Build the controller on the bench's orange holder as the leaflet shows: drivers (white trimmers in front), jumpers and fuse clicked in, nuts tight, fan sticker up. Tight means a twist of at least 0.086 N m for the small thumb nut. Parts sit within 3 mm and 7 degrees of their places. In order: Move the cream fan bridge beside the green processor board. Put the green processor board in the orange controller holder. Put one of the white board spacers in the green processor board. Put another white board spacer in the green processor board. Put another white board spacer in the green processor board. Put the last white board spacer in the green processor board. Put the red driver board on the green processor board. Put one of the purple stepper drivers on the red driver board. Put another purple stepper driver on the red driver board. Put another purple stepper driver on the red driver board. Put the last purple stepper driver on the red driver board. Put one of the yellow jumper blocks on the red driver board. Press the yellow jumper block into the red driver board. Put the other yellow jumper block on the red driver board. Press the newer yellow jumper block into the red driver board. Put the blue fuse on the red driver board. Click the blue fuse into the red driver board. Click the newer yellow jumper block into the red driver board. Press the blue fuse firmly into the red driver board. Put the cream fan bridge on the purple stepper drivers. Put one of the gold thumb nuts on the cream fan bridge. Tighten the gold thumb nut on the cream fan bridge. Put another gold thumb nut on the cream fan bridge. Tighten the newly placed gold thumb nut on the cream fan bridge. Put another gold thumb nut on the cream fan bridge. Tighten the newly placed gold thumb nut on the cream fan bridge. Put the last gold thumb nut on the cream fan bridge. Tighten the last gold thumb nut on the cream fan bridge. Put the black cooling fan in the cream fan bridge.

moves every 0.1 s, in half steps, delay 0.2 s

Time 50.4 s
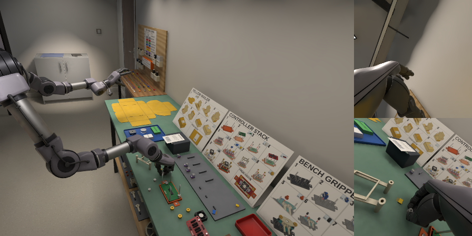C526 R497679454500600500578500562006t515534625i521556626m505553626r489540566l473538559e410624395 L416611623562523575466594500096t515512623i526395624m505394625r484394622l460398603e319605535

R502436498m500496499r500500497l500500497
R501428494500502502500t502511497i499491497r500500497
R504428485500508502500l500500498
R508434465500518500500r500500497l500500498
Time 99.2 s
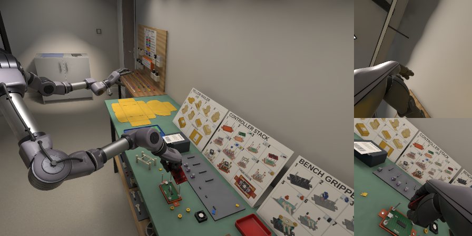C526 R504652428501600501591499542004t516539623i521555624m505560624r488543555l472540550e420603362 L416611623562523575466594500096t515512623i526395624m505394625r484394622l460398603e319605535

R505474489496502499500
R506480481494502499500i500499500
R508490471490502497500
R511496462485502496500
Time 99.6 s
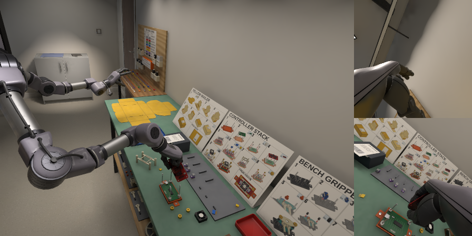C526 R505647426502600498591499541003t516539623i521555624m505559624r488543555l472540550e422599360 L416611623562523575466594500096t515512623i526395624m505394625r484394622l460398603e319605535

R514500452481504494500
R517504443477504495500
R521510439477504495500
R521516439475504493500
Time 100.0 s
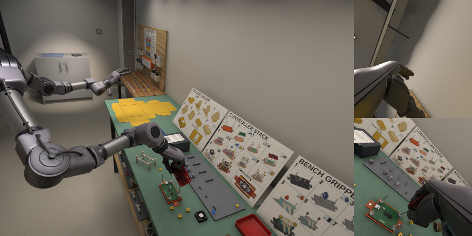C526 R508646417505599487592501539003t516539623i521554624m505559624r488543555l472540550e423595357 L416611623562523575466594500096t515512623i526395624m505394625r484394622l460398603e319605535

R520526437475506493500
R520534437475506493500
R520540437475504495500
R520546437475504495500
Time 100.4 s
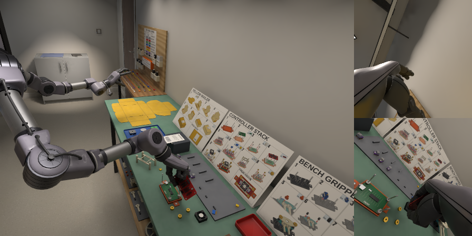C526 R513651403508595469593503536003t516539623i521554624m505559624r488543555l472540550e423596356 L416611623562523575466594500096t515512623i526395624m505394625r484394622l460398603e319605535

R521550439475504493500
R519552439475504493500
R515552446477504495500
R516550454481504496500
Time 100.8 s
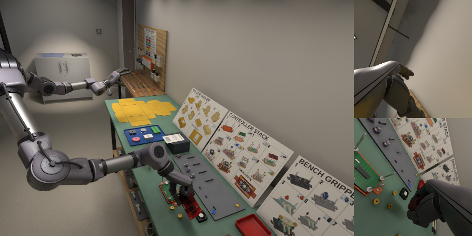C526 R517660388510587452595506532003t516539623i521554624m505559624r488543555l472540550e420603362 L416611623562523575466594500096t515512623i526395624m505394625r484394622l460398603e319605535

R514548464485502496500
R509542473487502496500
R504534483
R503526492496500499500
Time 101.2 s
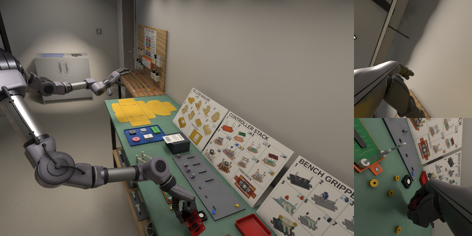C526 R520670378511580441596508529003t516539623i521554624m505559624r488543555l472540550e418610370 L416611623562523575466594500096t515512623i526395624m505394625r484394622l460398603e319605535

R502516498
R502510500
R500506500
hold
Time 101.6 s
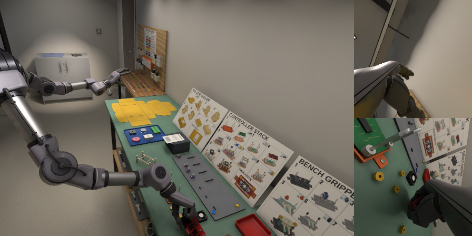C526 R521675377511578439596508528003t516539623i521554624m505559624r488543555l472540550e418613375 L416611623562523575466594500096t515512623i526395624m505394625r484394622l460398603e319605535

hold
hold
R500506500
R500512500
R500512500
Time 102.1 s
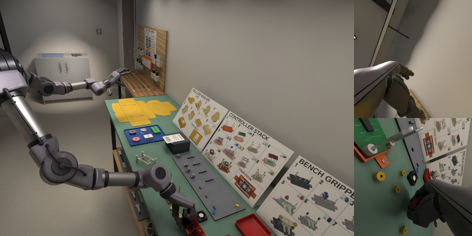C526 R521676376512578439596508528003t516539623i521554624m505559624r488543555l472540550e418613375 L416611623562523575466594500096t515512623i526395624m505394625r484394622l460398603e319605535

R500510500
hold
R500504500t501505499m500496499
Rt500502500m500499500
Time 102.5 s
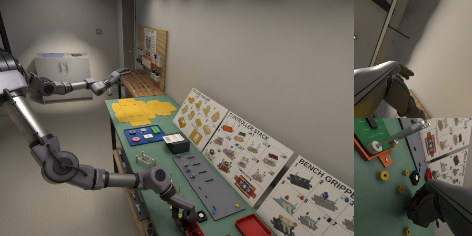C526 R521679376511578439596508528003t516539623i521554624m505559624r488543555l472540550e418614377 L416611623562523575466594500096t515512623i526395624m505394625r484394622l460398603e319605535

Rt500499500m500501500
Ri500501500
Rt500499499i500502500
Rt500499499i500503500m500501499
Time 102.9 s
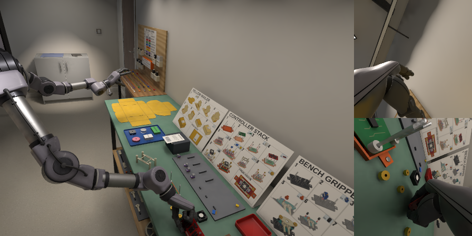C526 R521679376512578439596508528004t515538623i521554624m505560625r488543555l472540550e418614377 L416611623562523575466594500096t515512623i526395624m505394625r484394622l460398603e319605535

Rt500497500i500505501m500503500
Rt500491501i501512501m500508500r500498502l500499503
Rt500487501i502518501m500513500r500499505l500499504
Rt500486501i502523501m500513500r500499506l500499504
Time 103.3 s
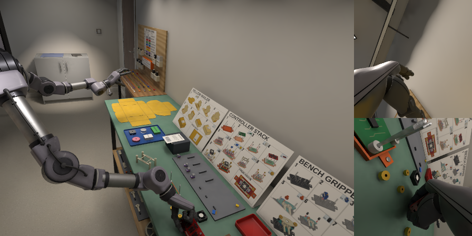C526 R521679376512578439596508528009t515535623i521556624m505563624r488543556l472540550e418614377 L416611623562523575466594500096t515512623i526395624m505394625r484394622l460398603e319605535

R500502500t500486501i502526501m500511501r500499506l500499505
Rt500487501i503527500m500509501r500499505l500499504
Rt500488500i503528498m500510500r500499504l500499504
Rt500488500i503527497m500511500
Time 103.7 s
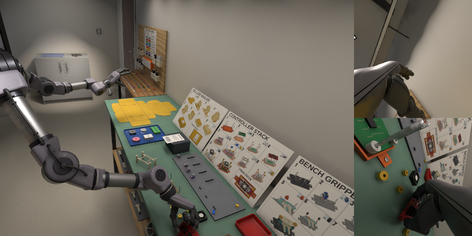C526 R521678376512578439596507528039t515521624i523573624m505576625r489541562l473539555e418614377 L416611623562523575466594500096t515512623i526395624m505394625r484394622l460398603e319605535

Rt500488500i502525496m500511500
Rt500492500i502519497r500500501
Ri501511498m500503500
Ri500502500
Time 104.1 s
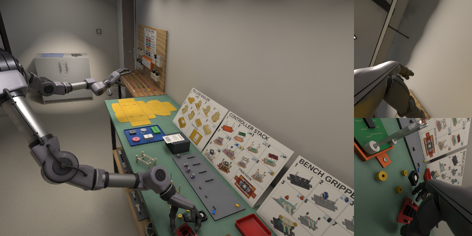C526 R521678376513578439596506528079t515504625i526604622m505591625r489540566l473538559e418614377 L416611623562523575466594500096t515512623i526395624m505394625r484394622l460398603e319605535

Ri500496502
R498506500i499493503
R498506500i499490503
R498506500i499487503
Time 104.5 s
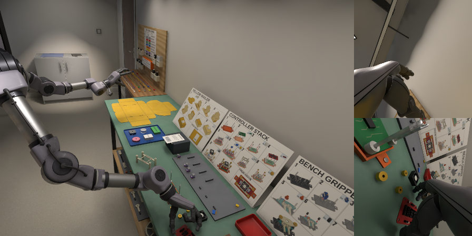C526 R521678377513578439596506528084t515502624i526608622m505593625r489540566l473538559e418614377 L416611623562523575466594500096t515512623i526395624m505394625r484394622l460398603e319605535

R498506500i499485503
Ri499485503
R496508499i499487502
R496508499i499489502
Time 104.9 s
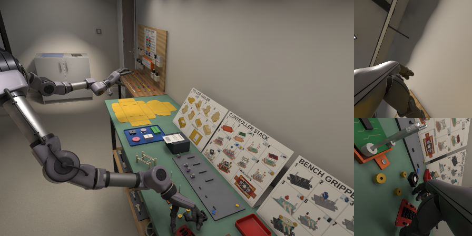C526 R522678377513578439596506528079t515502624i525599624m505593625r489540566l473538559e418614377 L416611623562523575466594500096t515512623i526395624m505394625r484394622l460398603e319605535

R498508498i499490501
hold
R496508497
R496508499
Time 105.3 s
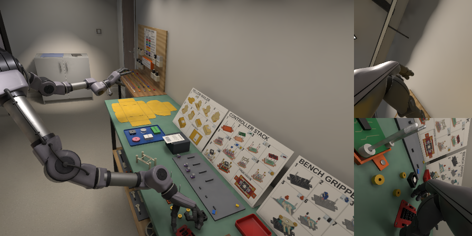C526 R523677378513578439596506528075t515502624i524591626m505593625r489540566l473538559e419614378 L416611623562523575466594500096t515512623i526395624m505394625r484394622l460398603e319605535

Ri500497500
R498506498i500498500
Ri500499500
R498506498i500501500
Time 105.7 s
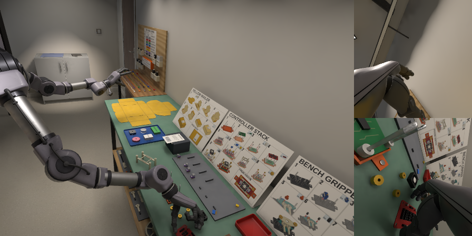C526 R523678378513578439596506528074t515502624i524588626m505593625r489540566l473538559e419614379 L416611623562523575466594500096t515512623i526395624m505394625r484394622l460398603e319605535

R498506500
R498506500i500502500
R500506500i500503500
R500504500i500505500
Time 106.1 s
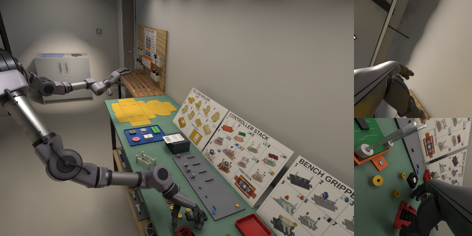C526 R523677378512578439596507528073t515502624i524587626m505593625r489540566l473538559e420613380 L416611623562523575466594500096t515512623i526395624m505394625r484394622l460398603e319605535

R500504500i501506500
R500504500i501507499
Ri501507499
R500504500i501507499
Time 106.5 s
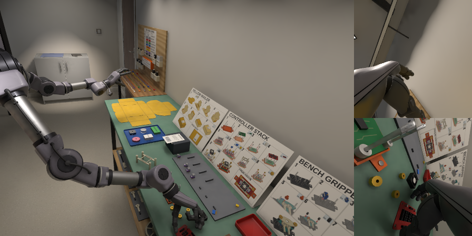C526 R524677378512578439596507528074t515502624i524588626m505593625r489540566l473538559e420613380 L416611623562523575466594500096t515512623i526395624m505394625r484394622l460398603e319605535

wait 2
Ri500504500
hold
R500496500
R500488500504502501500
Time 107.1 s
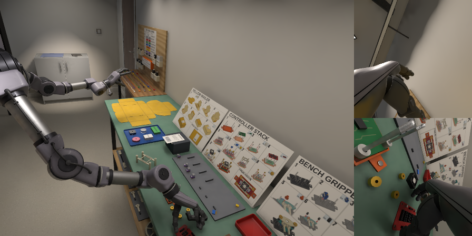C526 R524677378512578439596507528076t515502624i525593625m505593625r489540566l473538559e420613381 L416611623562523575466594500096t515512623i526395624m505394625r484394622l460398603e319605535

R503486496514504498500i500499500
R507488491526508495500i500497500
R508494487533510492500i500496500
R509496489539512489500
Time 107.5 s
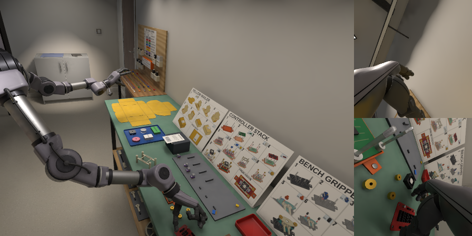C526 R525676378512582444596504526077t515502624i525595625m505593625r489540566l473538559e420612378 L416611624562523575466594500096t515512623i526395624m505394625r484394622l460398603e319605535

R507500491533510490500
R505504493523506491500
R501512496
R502514500504502500500
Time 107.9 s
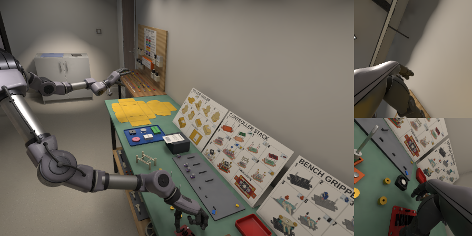C526 R526675376514593465598492518076t515502624i525592625m505593625r489540566l473538559e420609370 L416611623562523575466594500096t515512623i526395624m505394625r484394622l460398603e319605535

R504510503
R508504503500500500500
R511500505
R513500510
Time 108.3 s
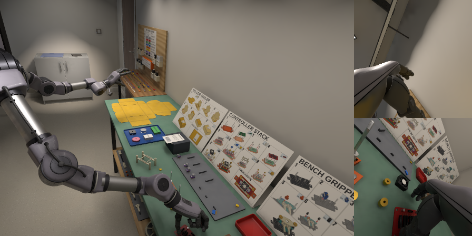C526 R527678376515594468598490517076t515502624i525592625m505593625r489540566l473538559e420609371 L416611624562523575466594500096t515512623i526395624m505394625r484394622l460398603e319605535

R516500512
R516500512
R511500509
R507500505
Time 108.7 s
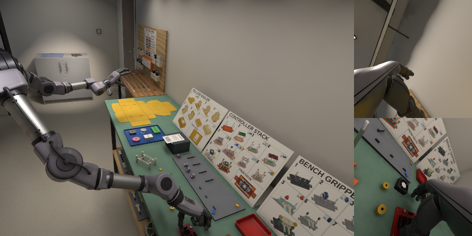C526 R530678378515594468598490517076t515501624i525592625m505593625r489540566l473538559e422609376 L416611623562523575466594500096t515512623i526395624m505394625r484394622l460398603e319605535

R502496502
R500488500
R500478498
R498474498
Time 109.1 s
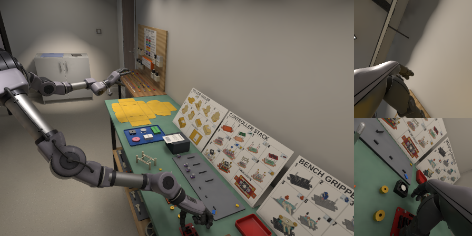C526 R531677379515594468598490517076t515501624i525592625m505593625r489540566l473538559e424609378 L416611623562523575466594500096t515512623i526395624m505394625r484394622l460398603e319605535

R500482498
hold
hold
hold
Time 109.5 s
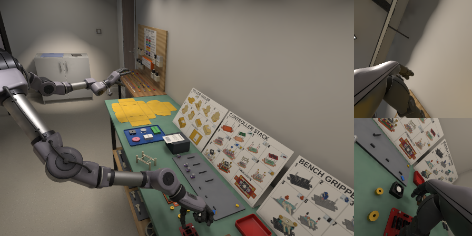C526 R531673379515594468598490517076t515501624i525592625m505593625r489540566l473538559e423608374 L416611623562523575466594500096t515512623i526395624m505394625r484394622l460398603e319605535

hold
Rt500498500i500502500m500494499
Rt500494500i501506500m500477491
Rt500490500i501510500m500456470
Rt500489499i501510499m500460455
hold
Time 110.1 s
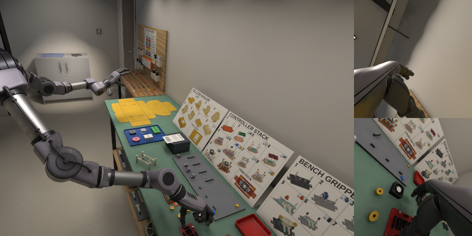C526 R531673379515594468598490517075t515499624i525595625m505584623r489540566l473538559e423608374 L416611623562523575466594500096t515512623i526395624m505394625r484394622l460398603e319605535

Rt500496499
Ri500501500m500498493
Rm500499495
Rt500502501i499494501
